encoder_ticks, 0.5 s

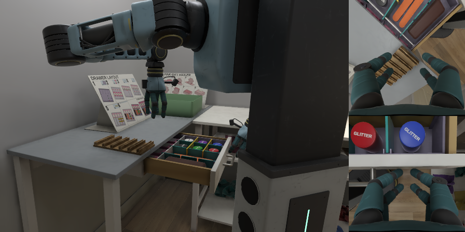R joints 19 63 -67 117 39 -43 100, 354 -178 17, 27 33 -91, 77 -64 -1, 13, tips 18 -15 131, 19 14 131, -19 15 131, -19 -15 131. L joints 65 65 -74 136 78 -92 72, 338 199 219, 0 0 -100, -100 -5 0, 59, tips 19 37 131, 19 -38 131, -19 -38 131, -19 37 131. Torso joints 699. Base. Camera -451 391 384, 92 -31 -21, -32 -95 2
2267,2767,1290,3385,2495,1554,3182,13,18,-15,131,19,14,131,-19,15,131,-19,-15,131,2782,2790,1210,3591,2932,997,2864,59,19,37,131,19,-38,131,-19,-38,131,-19,37,131,699,0,0,2048

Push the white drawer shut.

2342,2586,1294,3274,2500,1455,3166,15,18,-15,131,19,16,132,-19,15,131,-19,-15,131,2782,2791,1210,3589,2932,998,2862,59,19,37,131,19,-38,131,-19,-38,131,-19,37,131,699,0,0,2048
